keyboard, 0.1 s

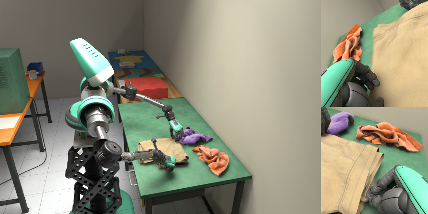R 52 998 1249, -11 90 41, 97 1 24, 0, tips 13 46 123, 23 52 126, 4 49 124, -12 47 121, -28 49 109. L 111 976 1513, 0 100 0, -63 0 78, 22, tips 15 -28 124, 21 -65 125, 4 -65 125, -13 -66 122, -28 -68 109. Base. Camera 1841, 0 43 90, 100 -1 0

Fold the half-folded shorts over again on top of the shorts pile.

R> a2 s1
